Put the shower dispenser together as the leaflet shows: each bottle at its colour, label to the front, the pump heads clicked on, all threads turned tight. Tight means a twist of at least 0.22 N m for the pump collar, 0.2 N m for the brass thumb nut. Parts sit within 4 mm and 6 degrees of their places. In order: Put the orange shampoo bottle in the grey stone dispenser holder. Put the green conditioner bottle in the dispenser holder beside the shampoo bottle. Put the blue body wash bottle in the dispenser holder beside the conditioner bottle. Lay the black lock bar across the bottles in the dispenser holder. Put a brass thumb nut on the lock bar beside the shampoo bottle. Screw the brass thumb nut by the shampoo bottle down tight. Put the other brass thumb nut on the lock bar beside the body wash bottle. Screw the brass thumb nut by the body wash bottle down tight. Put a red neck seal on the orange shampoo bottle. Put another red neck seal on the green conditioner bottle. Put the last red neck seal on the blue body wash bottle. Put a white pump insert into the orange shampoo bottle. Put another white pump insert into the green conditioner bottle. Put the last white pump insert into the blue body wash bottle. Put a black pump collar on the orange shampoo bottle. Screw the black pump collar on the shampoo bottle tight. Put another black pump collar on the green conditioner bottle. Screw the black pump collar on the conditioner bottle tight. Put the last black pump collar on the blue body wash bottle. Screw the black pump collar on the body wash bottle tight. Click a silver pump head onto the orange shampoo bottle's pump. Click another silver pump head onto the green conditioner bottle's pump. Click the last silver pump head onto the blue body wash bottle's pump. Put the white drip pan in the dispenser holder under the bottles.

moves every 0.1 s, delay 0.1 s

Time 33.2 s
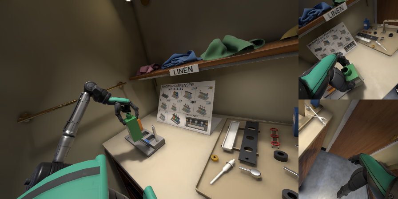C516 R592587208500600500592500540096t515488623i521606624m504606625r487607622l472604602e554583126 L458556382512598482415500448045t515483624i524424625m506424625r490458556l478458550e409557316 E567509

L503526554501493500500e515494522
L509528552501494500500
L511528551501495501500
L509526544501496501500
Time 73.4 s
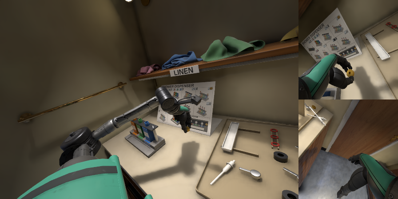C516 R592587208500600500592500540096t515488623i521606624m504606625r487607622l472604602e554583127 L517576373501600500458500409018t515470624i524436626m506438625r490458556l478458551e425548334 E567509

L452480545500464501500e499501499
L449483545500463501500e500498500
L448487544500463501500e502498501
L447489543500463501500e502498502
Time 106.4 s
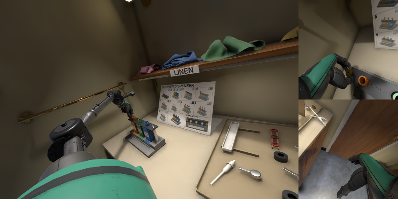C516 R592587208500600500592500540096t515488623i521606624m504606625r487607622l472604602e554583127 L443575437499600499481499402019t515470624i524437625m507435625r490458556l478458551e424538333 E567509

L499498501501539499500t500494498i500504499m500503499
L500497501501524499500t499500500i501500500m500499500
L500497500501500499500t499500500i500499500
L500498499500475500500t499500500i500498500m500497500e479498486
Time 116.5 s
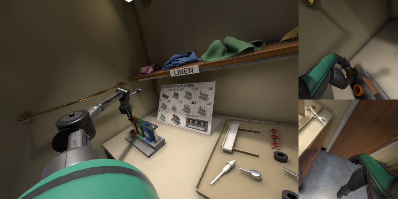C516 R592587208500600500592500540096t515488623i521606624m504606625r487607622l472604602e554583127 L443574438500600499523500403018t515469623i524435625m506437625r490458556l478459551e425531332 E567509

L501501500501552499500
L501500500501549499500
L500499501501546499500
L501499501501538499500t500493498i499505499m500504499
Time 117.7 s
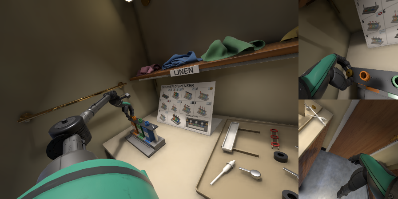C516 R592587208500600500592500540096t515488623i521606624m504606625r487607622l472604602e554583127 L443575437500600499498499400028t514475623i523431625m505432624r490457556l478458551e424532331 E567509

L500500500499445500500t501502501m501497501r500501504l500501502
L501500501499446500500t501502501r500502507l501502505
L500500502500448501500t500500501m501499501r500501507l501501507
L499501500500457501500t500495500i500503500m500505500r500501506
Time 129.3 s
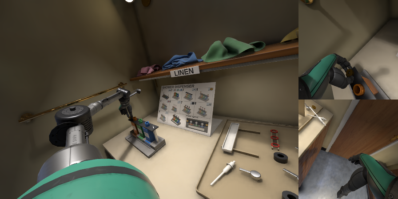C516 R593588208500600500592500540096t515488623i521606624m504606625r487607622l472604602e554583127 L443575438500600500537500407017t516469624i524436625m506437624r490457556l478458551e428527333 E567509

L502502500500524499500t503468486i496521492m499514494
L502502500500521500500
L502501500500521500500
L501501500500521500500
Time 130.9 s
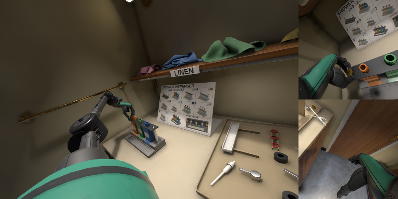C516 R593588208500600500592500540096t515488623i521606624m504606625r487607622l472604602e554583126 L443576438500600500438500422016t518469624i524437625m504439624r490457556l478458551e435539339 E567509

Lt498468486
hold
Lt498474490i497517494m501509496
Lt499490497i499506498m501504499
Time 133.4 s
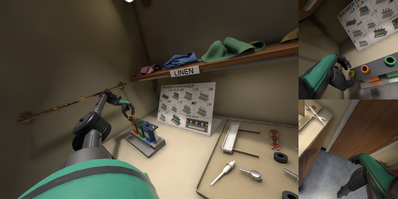C516 R592587208500600500592500540096t515488623i521606624m504606625r487607622l472604602e554583127 L442569438500600501437501422036t515479624i524428625m506428625r490460566l478461560e438537340 E567509

L500499499
L500498500500499500500
hold
L500499500500500500500
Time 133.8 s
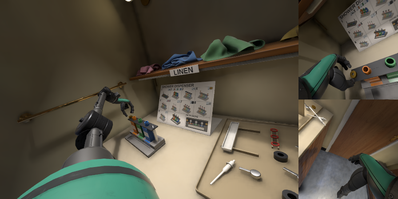C516 R592587208500600500592500540096t515488623i521606624m504606625r487607622l472604602e554583127 L442569438500600500438500422036t515479624i524428625m506428625r490460566l478461560e439537341 E567509

hold
hold
hold
L501503499e494500498
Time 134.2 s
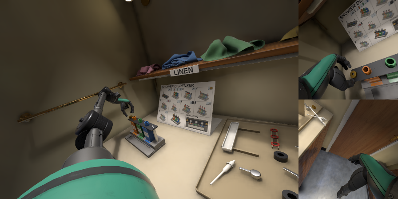C516 R592587208500600500592500540096t515488623i521606624m504606625r487607622l472604602e554583127 L442569438500600500438500422036t515479624i524428625m506428625r490460566l478461560e439537341 E567509

L503508499e490500497
L503512499
L502514499
L500512499
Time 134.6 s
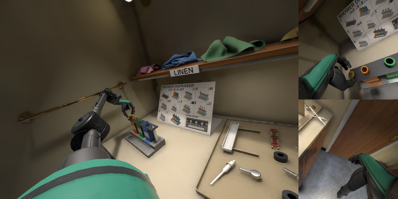C516 R592587208500600500592500540096t515488623i521606624m504606625r487607622l472604602e554583127 L443572438500600500438500422036t515479624i524428625m506428625r490460566l478461560e435538339 E567509

hold
L500502500
hold
Lt500495500i500505500m500505500
Lm500510500
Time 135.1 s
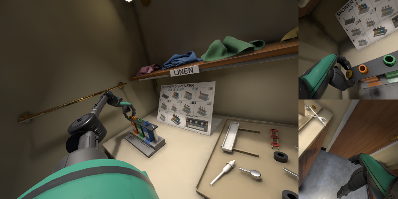C516 R592587208500600500592500540096t515488623i521606624m504606625r487607622l472604602e554583127 L443575437500600500438500422035t515479624i524428625m506428625r490460566l478461560e434538338 E567509

Lt500495500i500506500m500505500
Lt500495500i500506500m500505500
Lt500496500
Lt500499500i500501500m500501500
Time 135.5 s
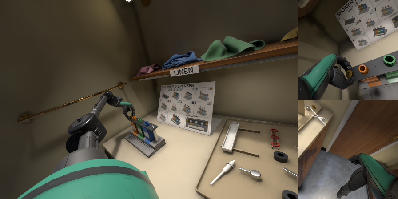C516 R592587208500600500592500540096t515488623i521606624m504606625r487607622l472604602e554583127 L443575437500600500438500422021t515473625i524437626m506436626r490460566l478461560e434538338 E567509

Lt501494498i499502499m500503499r500500499l501500499
Lt501487496i499505498m500506497r500500497l501500497
Lt501485496i499506498m499507497
Lt501485496i499506498m499507497r500500497l501500497
Lt500490497i499503499m500505498r500500497l501500498
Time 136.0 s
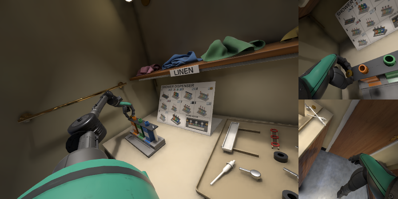C516 R592587208500600500592500540096t515488623i521606624m504606625r487607622l472604602e554583127 L443575437500600500438500422018t515471624i524439625m506437625r490460563l479461557e434538338 E567509

Lt501488497m500506498l500500498
Lt500490497m500505498r500500497l500500498
Lt500492498i500502499m500504498
Lt500497500i500501500m500501500r500499500l501500500
Lt500501500i500499500m500499500r500500502l500500501
Lt500501500i500499500m500499500
Lt500501500i500498500m500498500l500500501
Lt500502500i500497500m500497500
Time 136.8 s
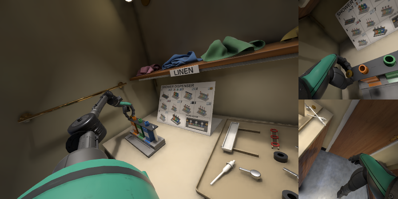C516 R592587208500600500592500540096t515488623i521606624m504606625r487607622l472604602e554583127 L443575437500600500438500422023t515473624i523437625m506434625r490460561l479461555e434538338 E567509

Lt500505500i500494500m500494500
Lt500506500i500493501m500494500r500500502l500500502
Lt500504500i500494501
Lt500501500r500500502
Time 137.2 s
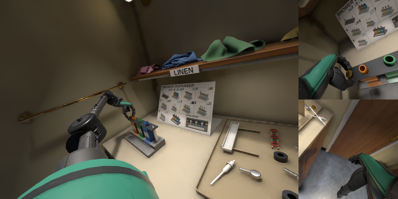C516 R592587208500600500592500540096t515488623i521606624m504606625r487607622l472604602e554583127 L443575437500600500438500422034t515479624i523430626m506428625r490460563l478461557e434538338 E567509

Li500498500r500500502l500500502
hold
Lr500500502
Lr500499501l501500501
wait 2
L500493500
L499486500
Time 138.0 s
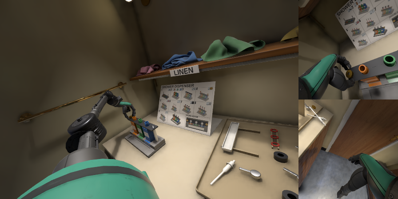C516 R592587208500600500592500540096t515488623i521606624m504606625r487607622l472604602e554583127 L443575437500600500438500422036t515479624i523428626m506428625r490460566l479461559e434538339 E567509

L500483500
L500486499
L499493499499500500500
hold
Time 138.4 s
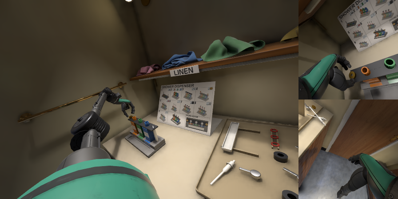C516 R592587208500600500592500540096t515488623i521606624m504606625r487607622l472604602e554583127 L443569437500600500438500422036t515479624i523428626m506428625r490460566l479461559e437537340 E567509

L500500500
hold
hold
hold
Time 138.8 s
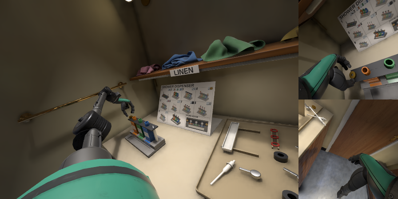C516 R592587208500600500592500540096t515488623i521606624m504606625r487607622l472604602e554583127 L443569437500600499438500422036t515479624i523428626m506428625r490460566l479461559e438537340 E567509

L500506501
L501512501501500501500e491502497
L501515501
L499513499
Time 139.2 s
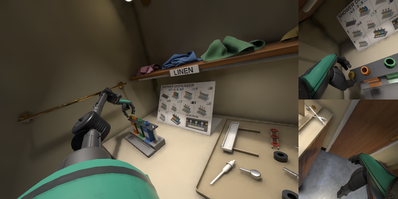C516 R592587208500600500592500540096t515488623i521606624m504606625r487607622l472604602e554583127 L443573438499600500438500422036t515478624i523428626m506428625r490460566l479461559e435538339 E567509

L500507500500500499500
hold
hold
Lt500497500i500503500m500503500
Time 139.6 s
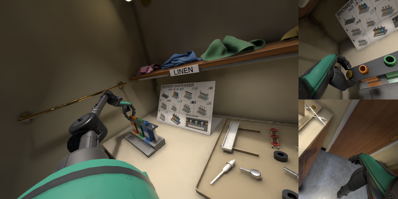C516 R592587208500600500592500540096t515488623i521606624m504606625r487607622l472604602e554583127 L443574438500600500438500422036t515478624i523428626m506428625r490460566l479461559e434538339 E567509

Lt500495500i500505500m500505500
Lt500495500i500505500m500505500
Lt500495500i500506500m500505500
Lt500495500i500506500m500505500
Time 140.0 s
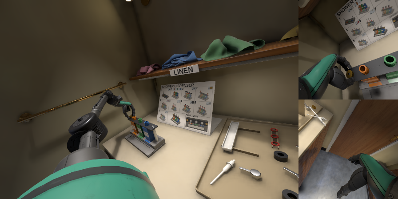C516 R592587208500600500592500540096t515488623i521606624m504606625r487607622l472604602e554583127 L443574438500600500438500422025t515474625i523434626m506434625r490460566l479461559e434538339 E567509

Lt500497499i500501499m500501499
L500500500t500493498i500501499m500501499r500500498l500500499
Lt501487496i499503498m500504498r500500497l500500497
Lt501486496i499505499
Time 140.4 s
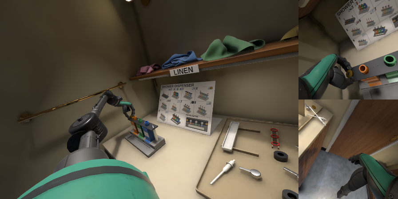C516 R592587208500600500592500540096t515488623i521606624m504606625r487607622l472604602e554583127 L443574437500600500438500422019t516471624i523437624m507436624r490460564l479461557e434538339 E567509

Lt501485496m499505498r500500497l501500497
Li500504499r500500497
Lt501484496i500506499m500507498l501499498
Lt501484495r500500497l500500498
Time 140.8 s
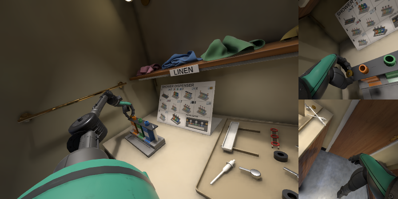C516 R592587208500600500592500540096t515488623i521606624m504606625r487607622l472604602e554583127 L443574437500600500438500422018t516471624i523438625m506437624r490460561l479460555e434538339 E567509

Ll500500498
Lt500492498i499502499m499503499r500500499l500500499
Lt499500500i500499500m499500500r500500502l500500501
Lt500501500m500499500r500500502
Lt500501500i500498500m500498500
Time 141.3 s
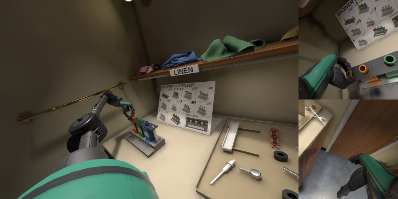C516 R592587208500600500592500540096t515488623i521606624m504606625r487607622l472604602e554583127 L443574438500600500438500422020t515473624i524438625m506436625r491460560l479460554e434538339 E567509

Lt500501500i500497500m500497500
Lt500502500i500496500m500496500
Lt500505500i500493500m500494500r500500502l500500502
Li500494500m500495500l500501503
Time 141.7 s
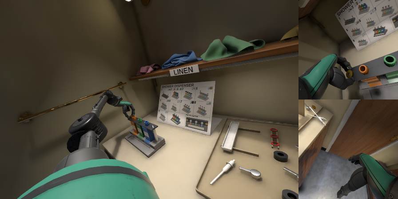C516 R592587208500600500592500540096t515488623i521606624m504606625r487607622l472604602e554583127 L443574438500600500438500422026t515475624i524434625m506433625r491460561l479460555e434538339 E567509

Li500495501l500501504
Lr500500502l500500502
Lm500499500l500500502
Lr499500502
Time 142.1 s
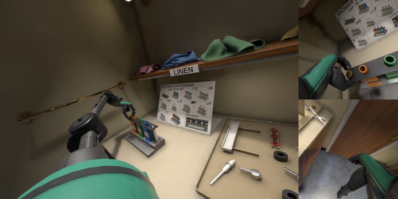C516 R592587208500600500592500540096t515488623i521606624m504606625r487607622l472604602e554583127 L443574438500600500438500422036t515479624i524428626m506428625r490460565l478461559e434538339 E567509

Lr499500502
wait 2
L499493499
L499486499
L499484499
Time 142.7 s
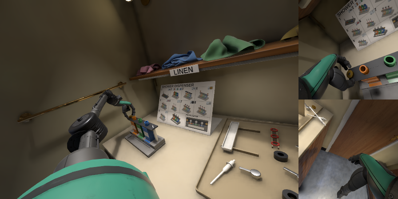C516 R592587208500600500592500540096t515488623i521606624m504606625r487607622l472604602e554583127 L443572437500600500438500422036t515479624i524428626m506428625r490460566l478461559e435537339 E567509

L499487499
hold
L500497500
hold
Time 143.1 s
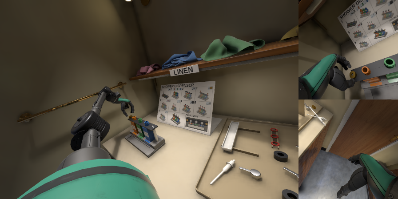C516 R592587208500600500592500540096t515488623i521606624m504606625r487607622l472604602e554583127 L443568437500600500438500422036t515479624i524428626m506428625r490460566l478461559e437537340 E567509

hold
hold
L500506500
L500512500
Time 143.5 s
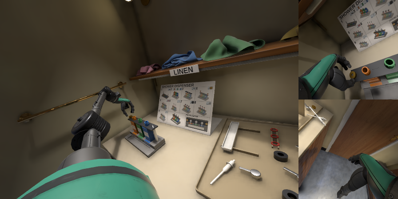C516 R592587208500600500592500540096t515488623i521606624m504606625r487607622l472604602e554583127 L443570437500600500438500422036t515479624i524428626m506428625r490460566l478461559e436537340 E567509

L500515501
L500513500
L500507500
L500502499
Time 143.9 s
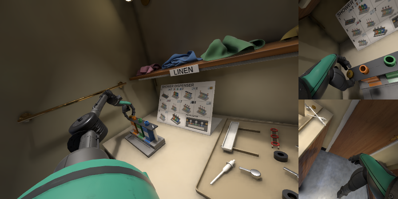C516 R592587208500600500592500540096t515488623i521606624m504606625r487607622l472604602e554583127 L442574437500600500438500422036t515479624i524428626m506428625r490460566l478461559e434538339 E567509

hold
L500500500t500497500i500504500m500502501
Lt500495500i500506500m500507501
Lt500495500i500507499m500507500
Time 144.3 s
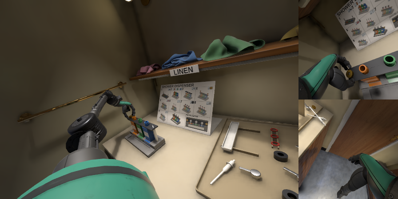C516 R592587208500600500592500540096t515488623i521606624m504606625r487607622l472604602e554583127 L443574437500600500438500422028t515475624i524433626m506432626r490460566l478461559e434538339 E567509

Lt500495500i500506500m500506500
Lt500496500i500504500m500504500
Lt499496500
Lt500497499i500502499m500502499
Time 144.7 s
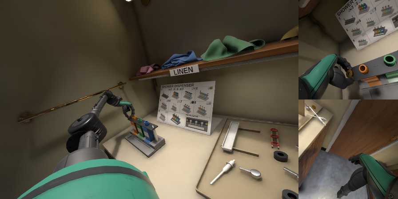C516 R592587208500600500592500540096t515488623i521606624m504606625r487607622l472604602e554583127 L443574437500600500438500422020t515472624i524438625m506436625r490460565l478461559e434538339 E567509

Lt500491497i499504498m500505497r500499498l501499498
Lt501485496i499507498m500507497r500500497
Lt501485496m500507497l501499497
Lt501484495i499506498m500507497r500500497
Lr500500497l500500498
Lt501486496l500500498
Lt501488497i499504499m499506498r500500497l500500498
